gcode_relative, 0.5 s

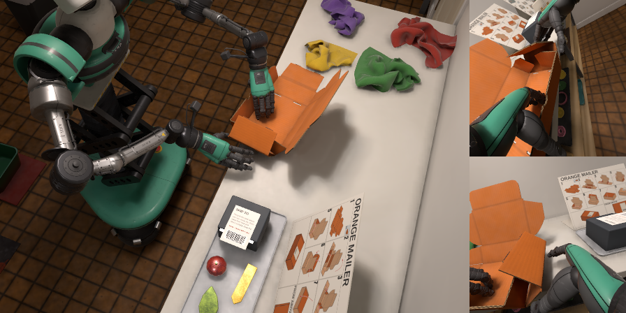R 554 -85 846, 42 65 -64, 88 -47 10, 96, tips 15 -8 123, 21 102 125, 3 116 123, -15 132 110, -31 111 98. L 550 119 821, 0 10 -100, -49 87 9, 96, tips 15 13 123, 21 -105 124, 7 -100 125, -13 -107 122, -28 -104 102. Base. Camera 819 -864 2073, -18 51 -84, 94 34 0

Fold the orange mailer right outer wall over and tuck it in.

T1 G91 G1 X-0.3 Y-3.6 Z1.7 A0.9 B1.0 C1.1 S96.0
T1 M100 (index) 0.1 1.0 0.1
T2 G91 G1 X3.7 Y-4.9 Z8.8 A-1.8 B-1.7 C0.1 S94.2
T2 M100 (thumb) -0.9 -0.9 -0.2
T2 M100 (index) 0.6 1.5 -0.1
T2 M100 (middle) -1.4 -4.6 1.2
